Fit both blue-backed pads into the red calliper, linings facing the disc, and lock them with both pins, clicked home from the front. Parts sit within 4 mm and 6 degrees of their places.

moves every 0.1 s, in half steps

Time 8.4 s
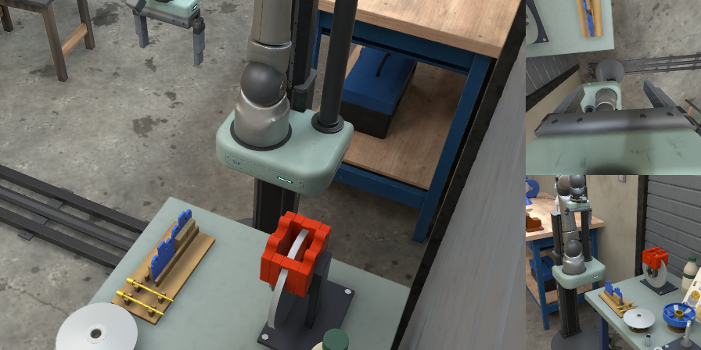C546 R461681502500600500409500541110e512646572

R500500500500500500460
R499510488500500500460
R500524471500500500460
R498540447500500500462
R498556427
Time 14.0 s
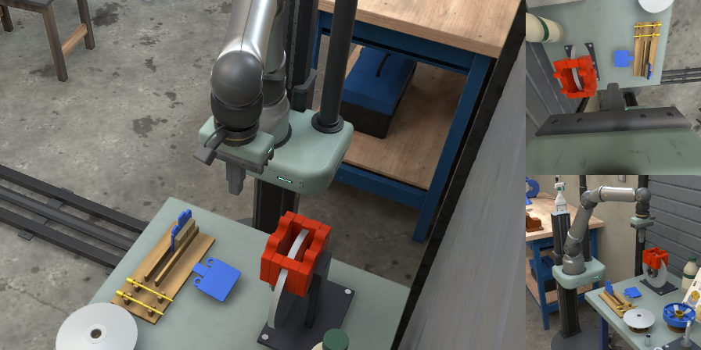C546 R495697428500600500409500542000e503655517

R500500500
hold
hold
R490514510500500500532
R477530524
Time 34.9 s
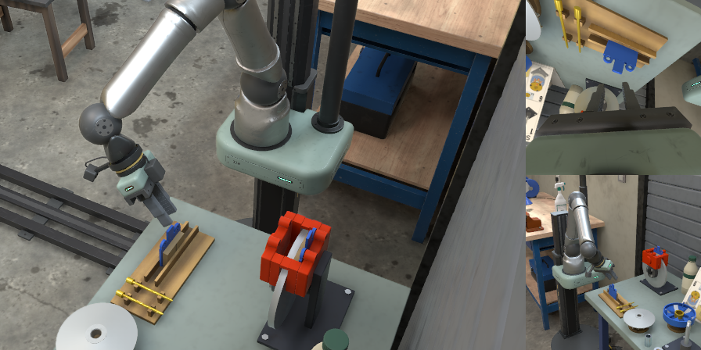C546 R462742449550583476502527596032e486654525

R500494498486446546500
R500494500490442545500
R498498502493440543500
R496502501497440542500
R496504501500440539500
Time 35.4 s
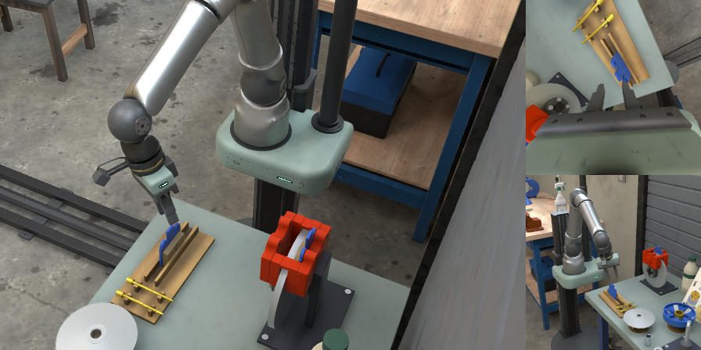C546 R462741449521597490439521577032e492652528

R497508503504438536500
R493514504507442533500
R495518503508456525500
R498520500505472515500
R498512500504486507500
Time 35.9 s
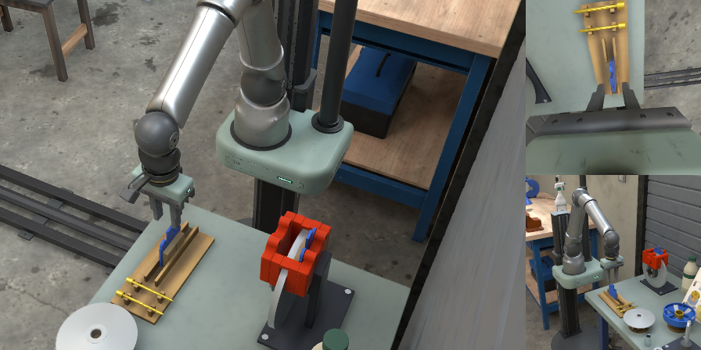C546 R460746450501600500411501545032e495652526

R500504500
hold
hold
R500514500
R498528500
R498532500
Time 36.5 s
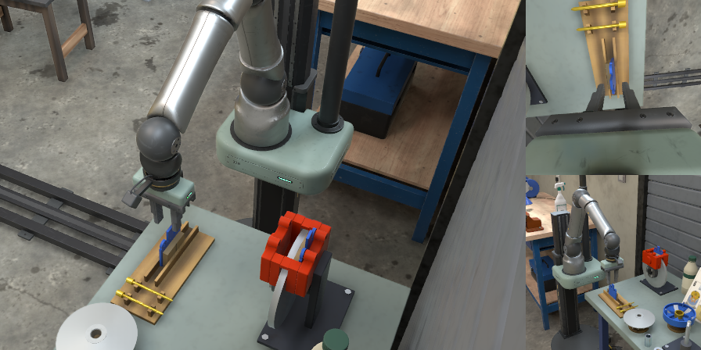C546 R460749450500600500410500544032e495653525

R500530500
R500526502
R500518500
R500510500
hold
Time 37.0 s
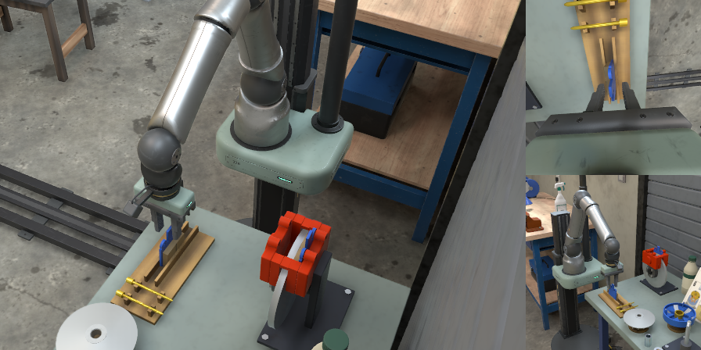C546 R460755450500600500410500545032e494654523

R500500500
R500498500500498500468
hold
hold
hold
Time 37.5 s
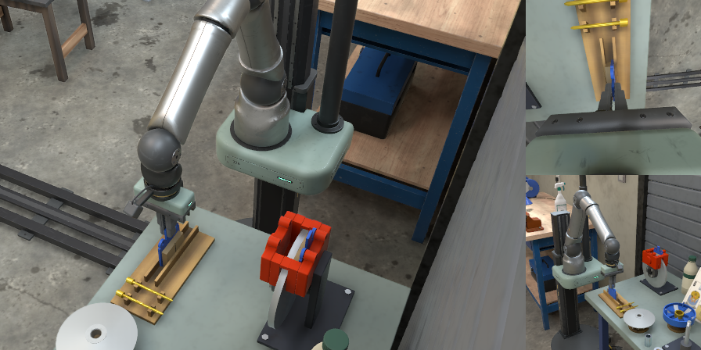C546 R460755450500600500410500544004e494654523

hold
hold
R500484500
R500466500
R500454500
R502450500
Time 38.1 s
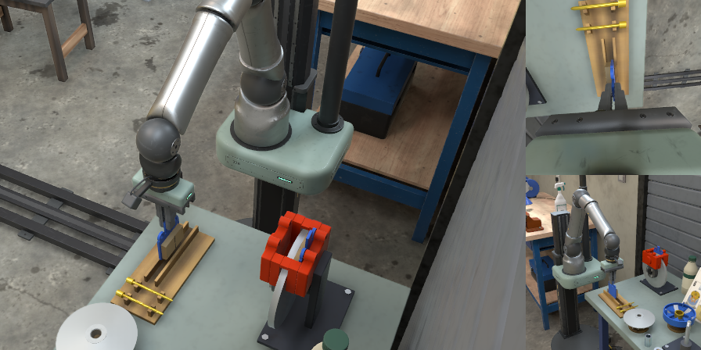C546 R460747450500600500410500544004e495653525

R507438496
R515426493
R535422484
R556420473
R566422467
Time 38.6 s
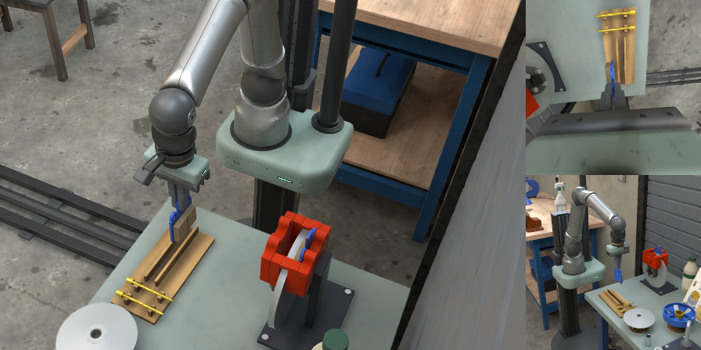C546 R470727445500600500410500544004e499650529

R566424467500498500500
R567424469
R568424466500498500500
R568424466500498500500
R568426466500498500500
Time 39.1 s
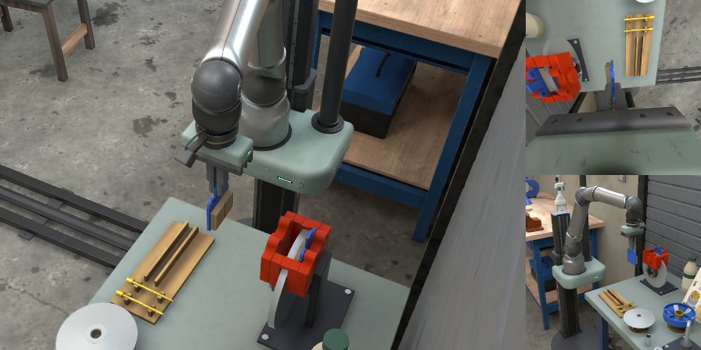C546 R489705436500600500409500542004e503651526

R570428466
R572432466500498498500
R574444465
R572462464500498500500
R570478464
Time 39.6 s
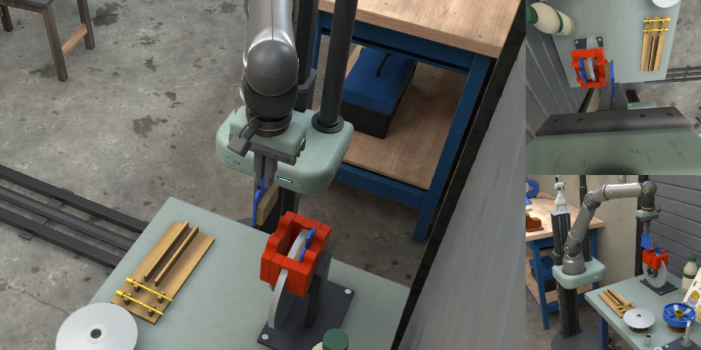C546 R509690426500600501409500541004e507657514

R566492467
R552504476
R531512485
R513508493
hold
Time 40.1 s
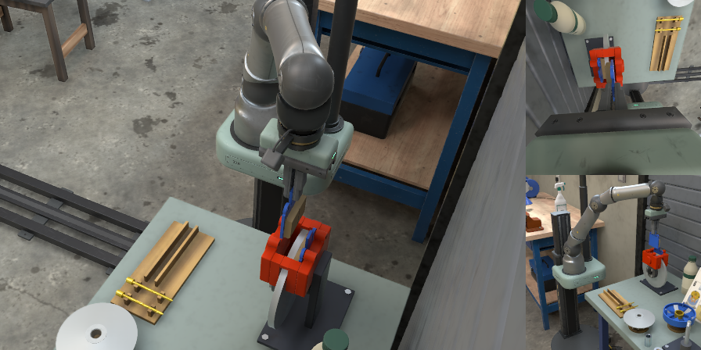C546 R519692422500600500409500541004e511661507

hold
hold
R498514500
R500530500
R500532500
R498528500
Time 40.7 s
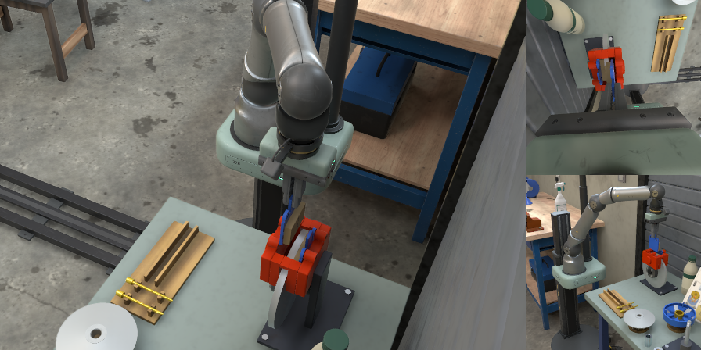C546 R519697422500600500409500541004e511660509

R497524503
R497520503
R496518501
R496518501
R498518500
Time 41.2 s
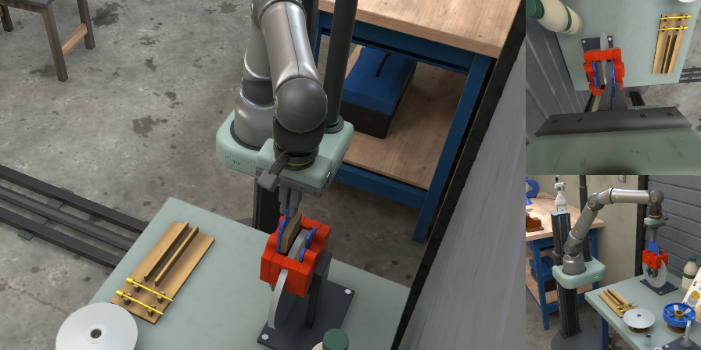C546 R518703422500600500409500541004e510659511

R498518502
R498520500
R500520500
R500526500
R500530500
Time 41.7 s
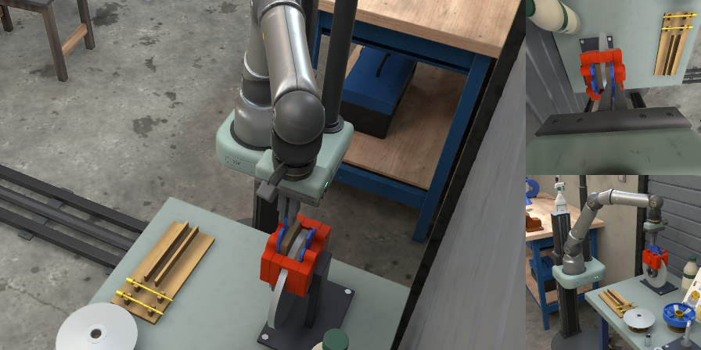C546 R518709422500600500409500541004e510658512

R500530500
R500528500
R502520500
R500514500
hold
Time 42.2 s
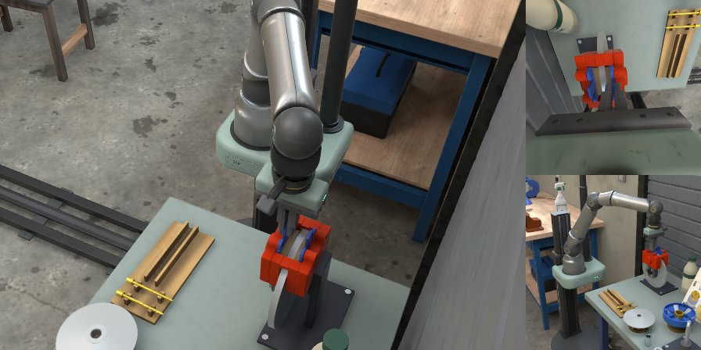C546 R518716422500600500409500541004e510658512

hold
R500500500
hold
R500502500500500500514
hold
R500500500
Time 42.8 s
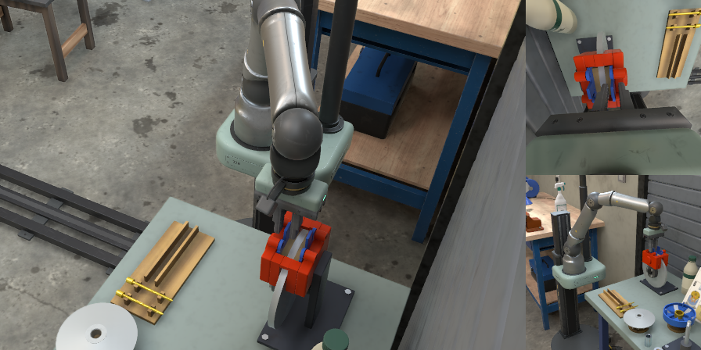C546 R518717422500600500409500541018e510658512

hold
R500496500
R500480500
R496462501500502500500
R470458503500510500500
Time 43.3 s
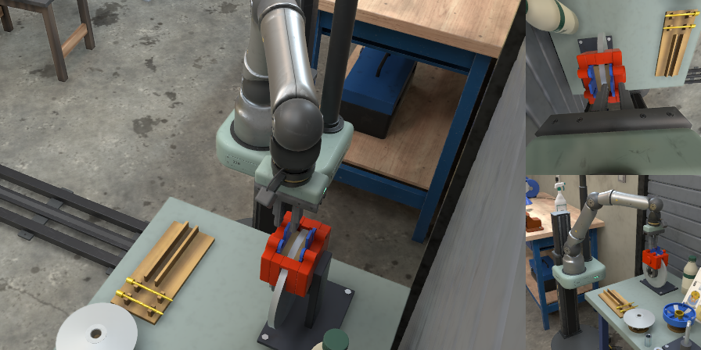C546 R517711422500600500409500542018e510658512

R436466506500520500506
R410490510500534500500
R400516510500546500500
R402540510500556500500
R406556511500564500500
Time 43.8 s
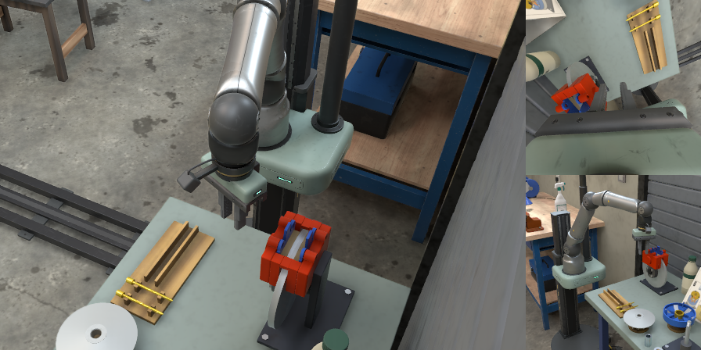C546 R491714425500600500434500575024e504657514

R414568509500570500500
R418574508500572500500
R420578508500572500500
R422578507500570500500
R420578508500568502500e490518474
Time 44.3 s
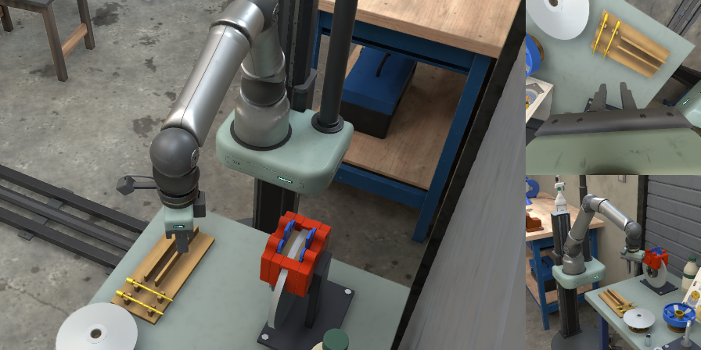C546 R469735427501600500497500600024e499659511

R420576508500564502500
R422576507500556500500
R420576508498546500500
R428570508498534500500
R436562508500522500500
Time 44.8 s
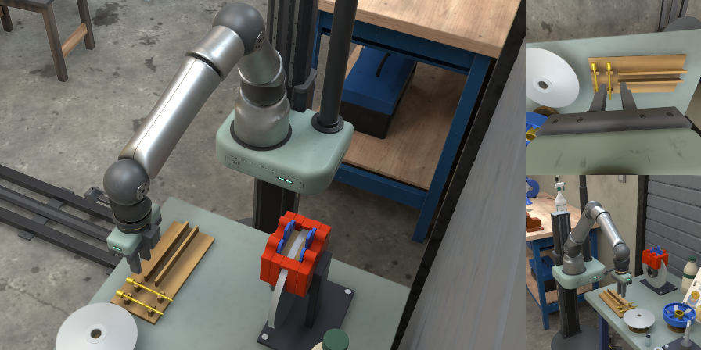C546 R447755429500600500541500591024e493666503

R450548505500512502500
R468530503
R486514501
R496504501500500500500
hold
hold
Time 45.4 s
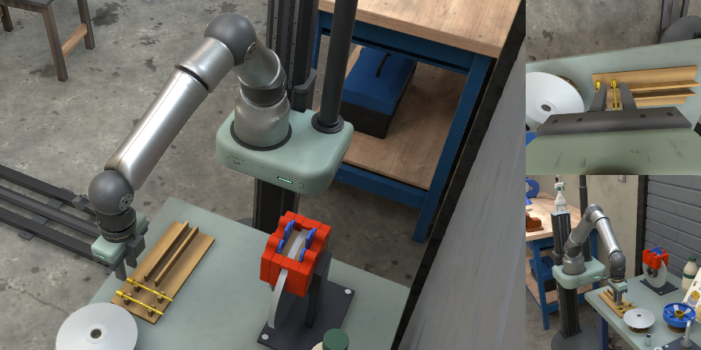C546 R441761430500600500544500590024e490669499

R500514500
R500528500
R500532500
R500530500
R500524500
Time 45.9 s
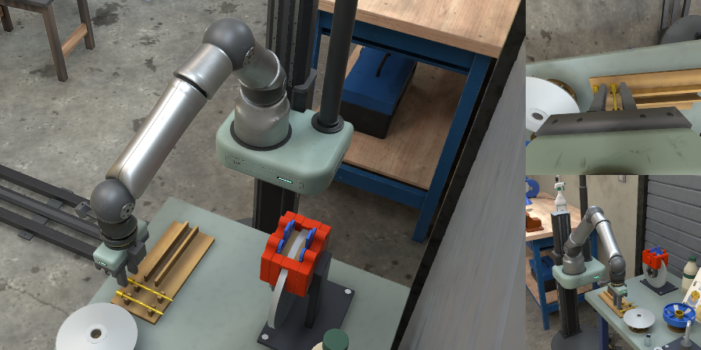C546 R441768430500600500544500590024e489671497

R500518500
R500510500
hold
hold
R500500500500500500476
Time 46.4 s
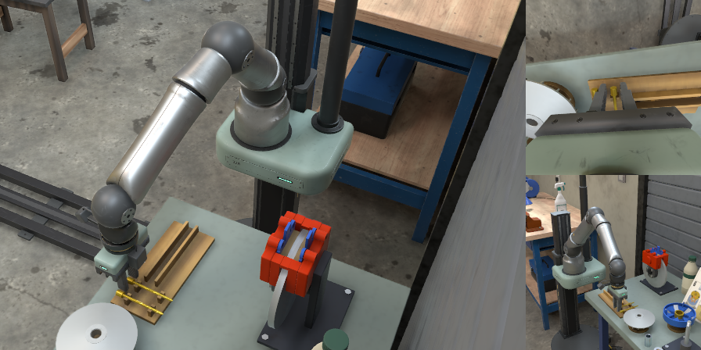C546 R441770430500600500544500590024e489672497

hold
hold
hold
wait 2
R500482500
R502462502
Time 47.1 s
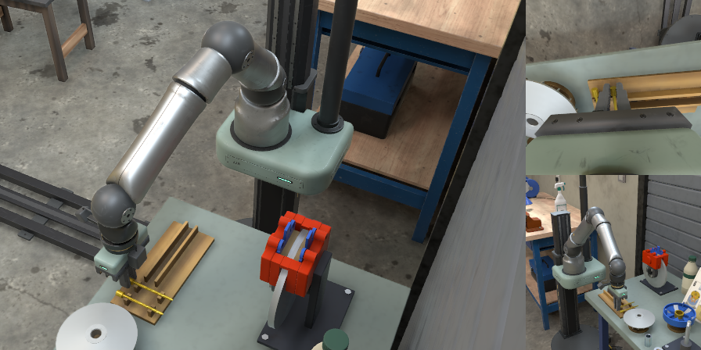C546 R441769430500600500544500590011e489672497

R509440504
R520426506
R542422513500498500500
R564424521
R575426526500498500500
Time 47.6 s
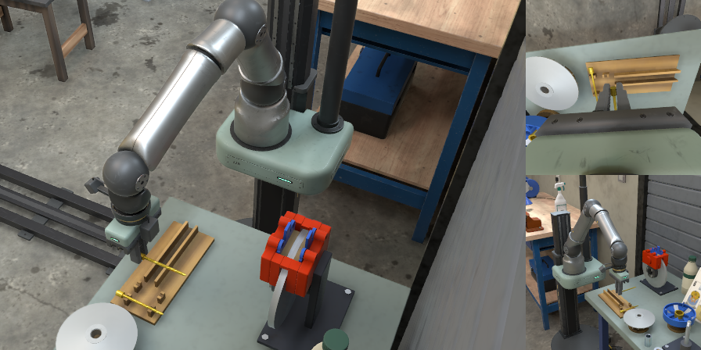C546 R450750433500600500543500590011e495662507

R578428528
R580428527502498498500
R579430525
R577430526502498500500
R577432526
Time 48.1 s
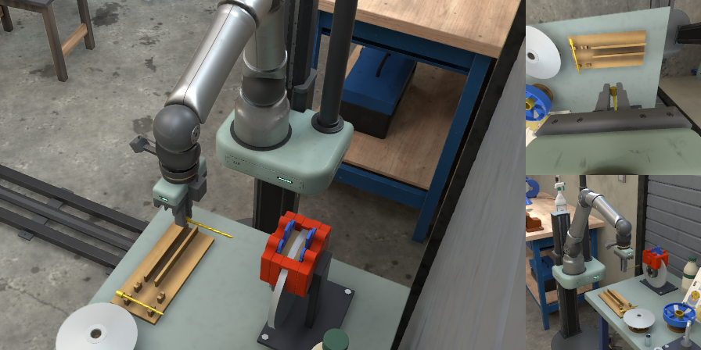C546 R472730440500600500542500591011e504653523

R571444517500498500500
R563458508
R552476497
R541490491
R528498490
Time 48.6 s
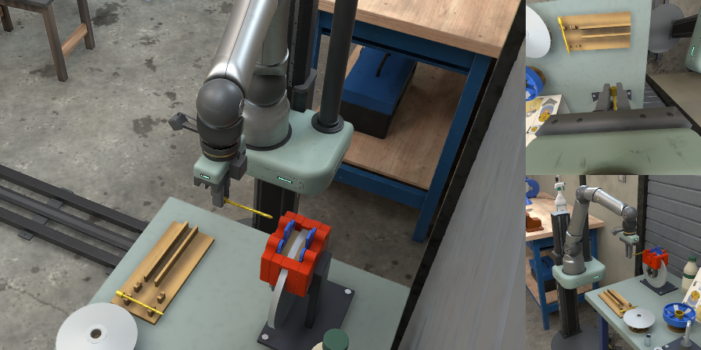C546 R489720442500600500541500591011e508650530

R519500492
R517500492
R515500493
R509500496
hold
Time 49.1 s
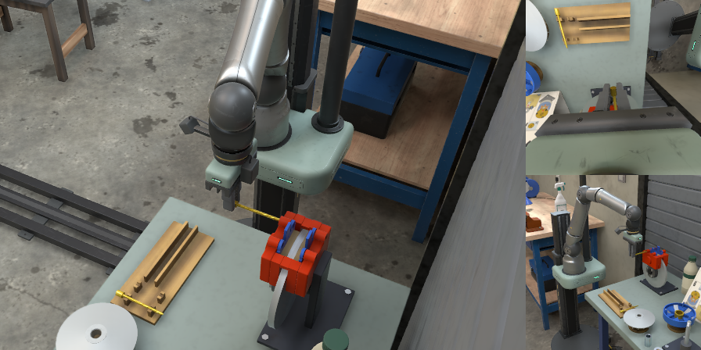C546 R493720440500600500541500591011e509650529

hold
hold
R507500496
R519500492
R528500488
R530500487
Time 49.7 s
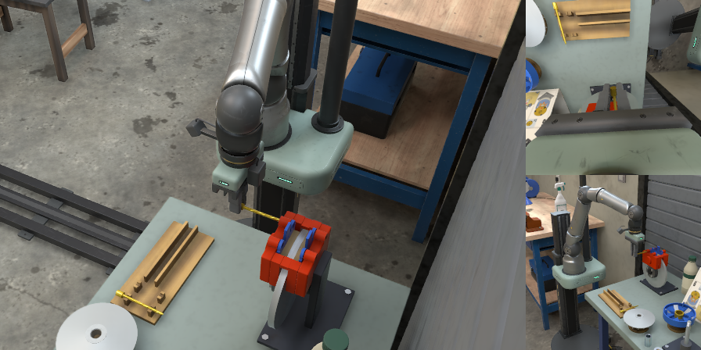C546 R497720438500600500541500591011e510651527

R530500485
R530500485
R524500489
R523500491500502498510
R515502495500502498508
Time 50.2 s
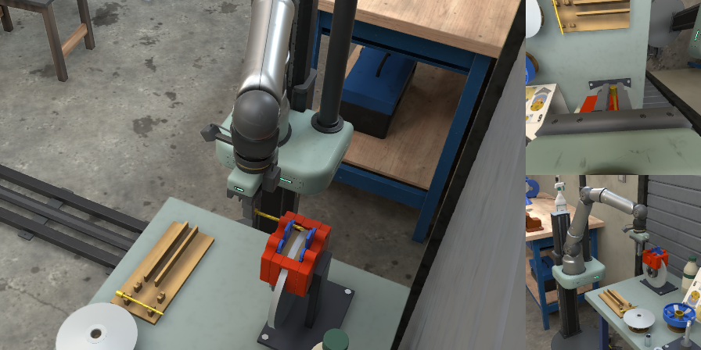C546 R503720435500600500541500591021e512652525

R503502497
R487500505
R475500510
R472498512
R474498512
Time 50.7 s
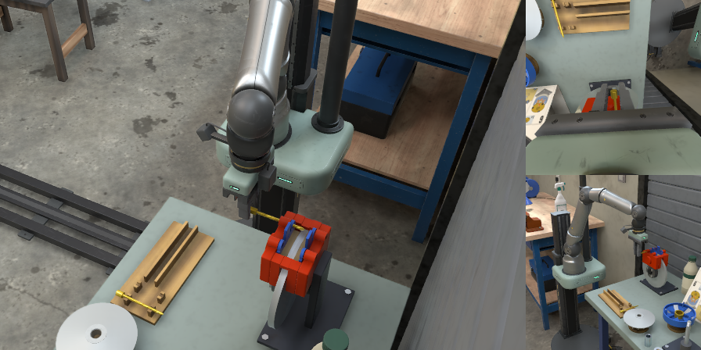C546 R500720437500600500541500591019e511651526

R483500508
R493502504
hold
R498500500
R500500500500500500481
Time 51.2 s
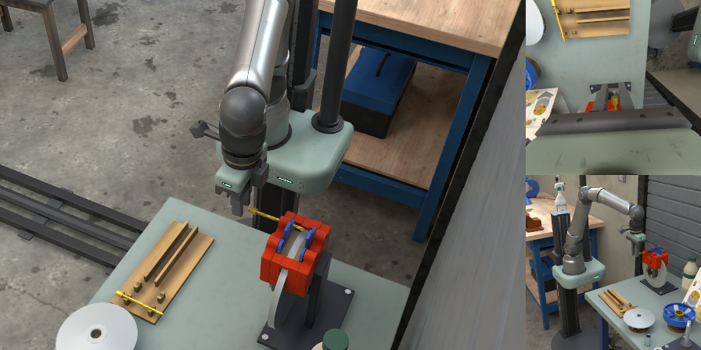C546 R497720438500600500541500591019e510651527

R500500500
hold
hold
R502500500
R511500495
R521500491
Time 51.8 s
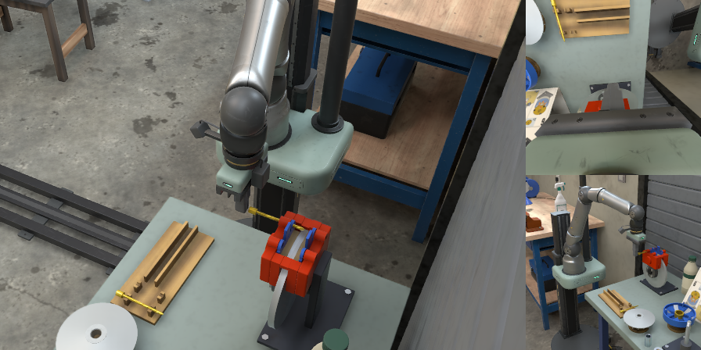C546 R498720438500600500542500591000e510651527

R526500488
R531500485
R543500482
R551500478
R554500476
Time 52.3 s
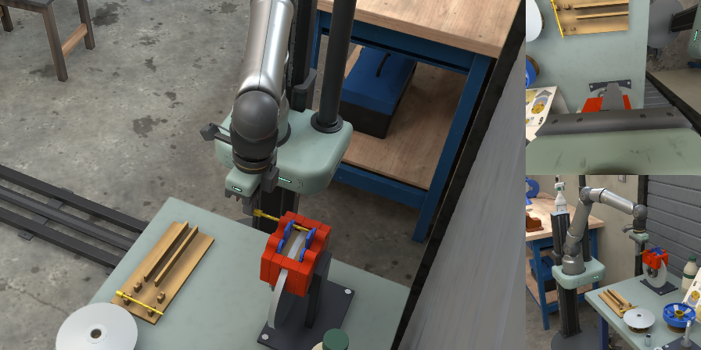C546 R502720436498600502542499591000e512652524

R552500476
R547500479
R541500481
R537500484
R535500484
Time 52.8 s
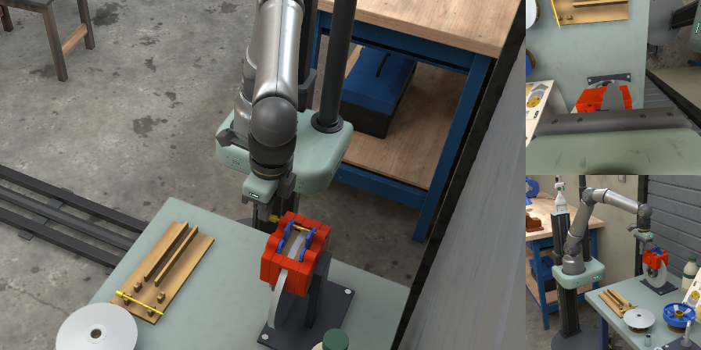C546 R509720433498600502542499591000e514653522

R530500485
R524500489
hold
hold
R505500497
R483500506497498497525
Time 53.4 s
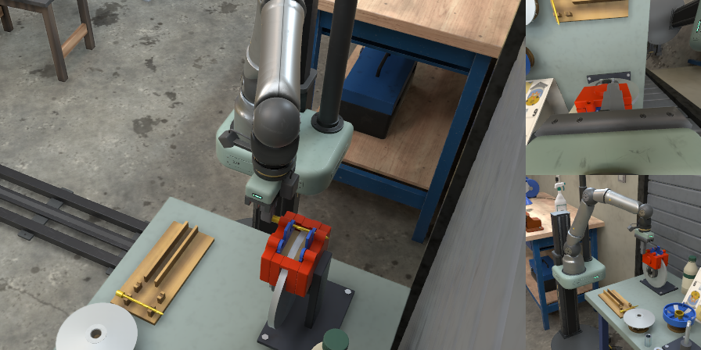C546 R509720433499600501541499591003e514653522

R451506517
R421512524
R409526516498502498500
R407540504
R406552490
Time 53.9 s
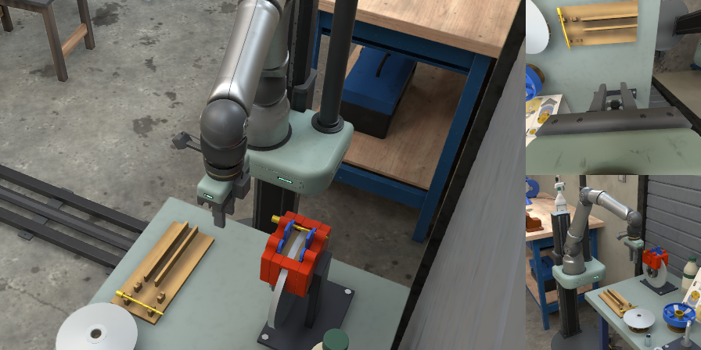C546 R487727436500600500542500591025e508652524

R407558480
R412560474500502500500
R414562474
R414562474500502500500
R412560474
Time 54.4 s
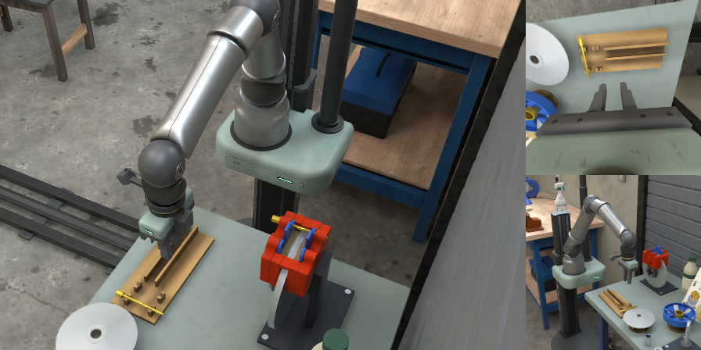C546 R462744429501600500543499590025e500660510

R412560474
R415560476498502502500
R421556477
R430550479
R445538484500500500500
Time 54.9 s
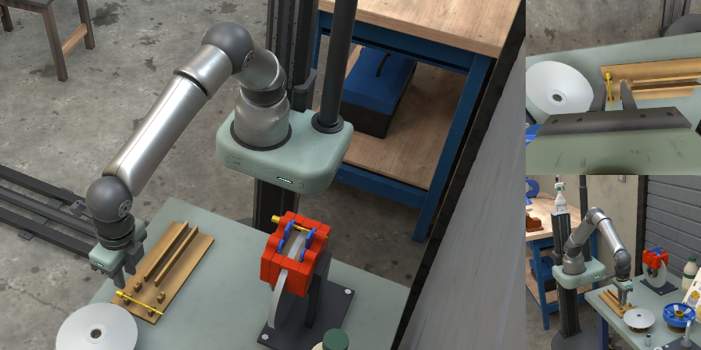C546 R441759423500600500544500590025e488672496

R465524489
R485510495
hold
hold
hold
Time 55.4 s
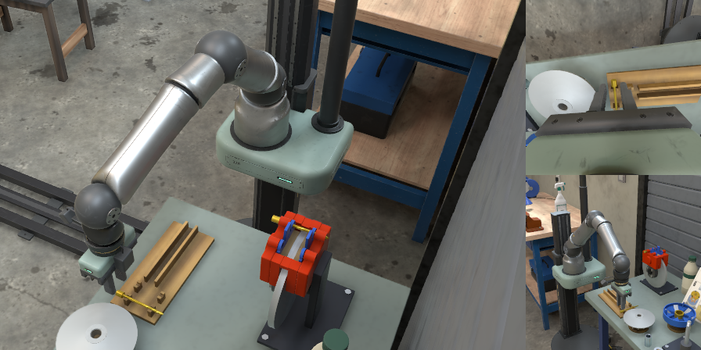C546 R437761422500600500544500590025e485676494

R500514500
R502528500
R502534500
R500530502
R500524502
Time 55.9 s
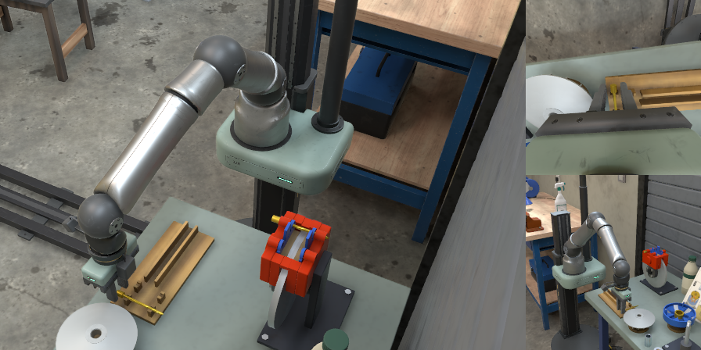C546 R438769422500600500544500590025e485677492

R500518500
R500510500
hold
R500500500
R500500500500500500475
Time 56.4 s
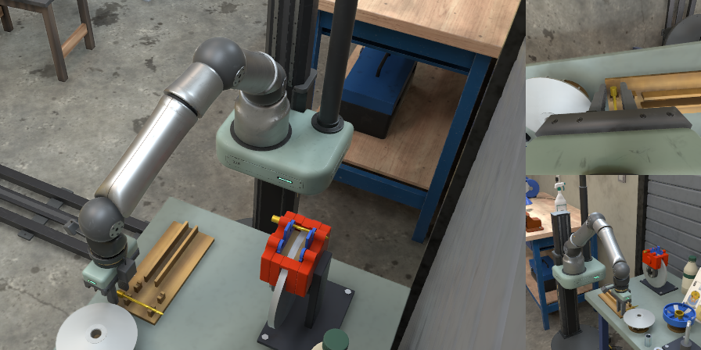C546 R438770422500600500544500590022e485678492

hold
hold
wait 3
R500484500
R502464500
R509442502
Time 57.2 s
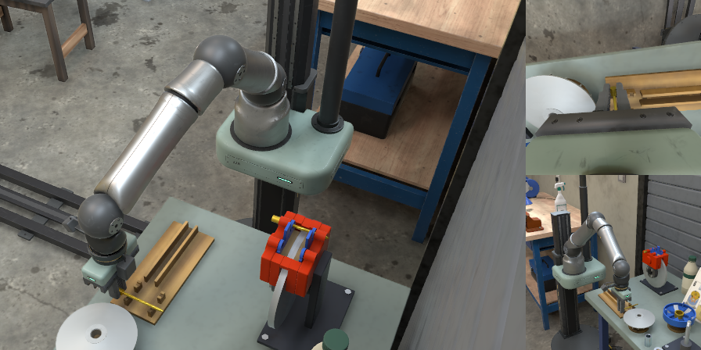C546 R438767422500600500544500590011e485677493

R519426504
R541420511500498500500
R561422517
R574424520
R576428520500498500500
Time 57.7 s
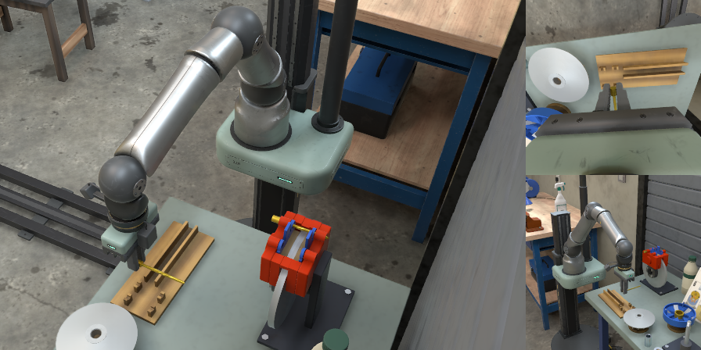C546 R451746426500600500543500590011e494666503

R578428520
R578428520502498500500
R579428521
R574432520502498498500
R568444512500498498500
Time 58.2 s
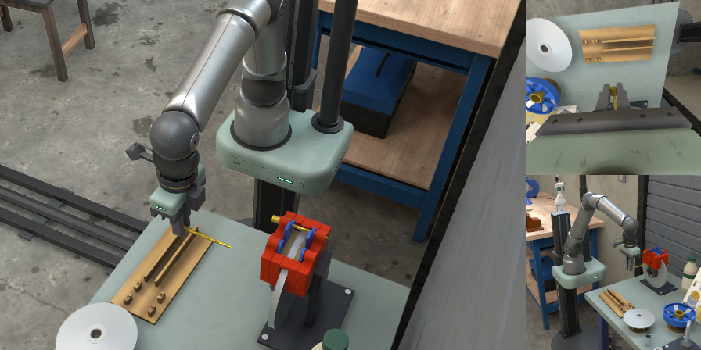C546 R472726431500600500541500591011e503656516

R562460503
R552478495
R539490489
R528498488
R519500492
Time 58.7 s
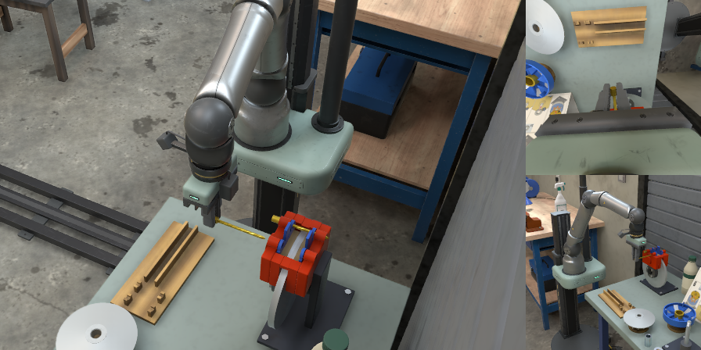C546 R485720430500600500541500591011e507655518

R515500493
R513500493
R507500496
R502500500
hold
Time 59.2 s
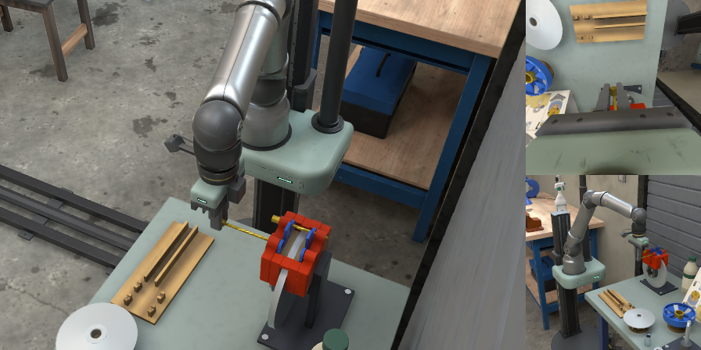C546 R488720429500600500541500591011e508655517

hold
R509500496
R521500491
R528500488
R530500485
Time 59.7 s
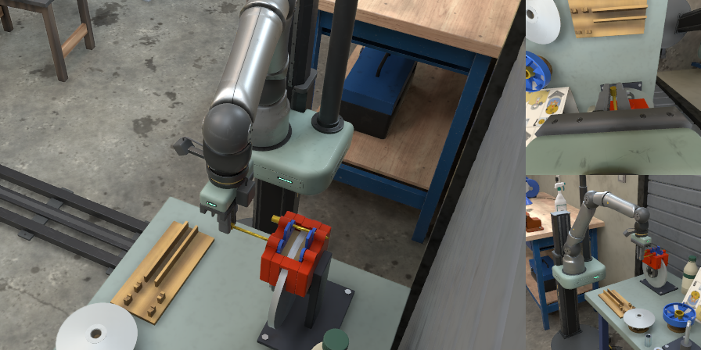C546 R492720427500600500541500591011e509656516

R532500487
R530500487
R522500489
R521500491500500500510
R515500495500500500508
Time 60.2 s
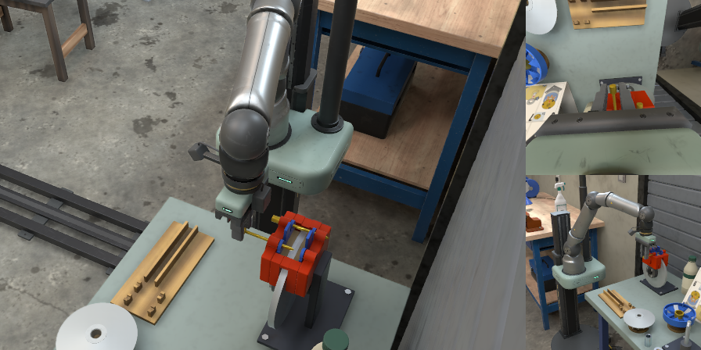C546 R499720424500600500541500591020e511657514

R503502497
R487500505
R475500510
R472500512
R474500512
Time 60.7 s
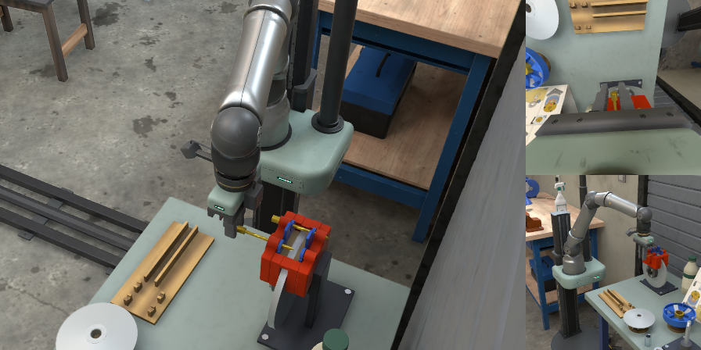C546 R494720426500600500541500591019e510657515

R483500508
R493500504
R498500500
hold
R500500500500500500481
hold
